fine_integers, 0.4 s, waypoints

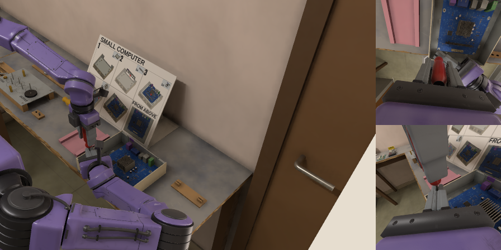R 414 45 89, 40 86 -31, 91 -42 0, 4. L 414 47 156, 0 0 -100, -5 -100 0, 38. Base. Camera -56 -701 974, 60 45 -66, 65 -75 8
41441,4485,8853,-17955,-11531,-13026,431,41409,4704,15618,31374,-841,-29,3771,0,0,0

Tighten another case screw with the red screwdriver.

41409,4525,8879,-17931,-11500,-13024,635,41386,4652,15600,27255,15606,-36,3771,22,0,0
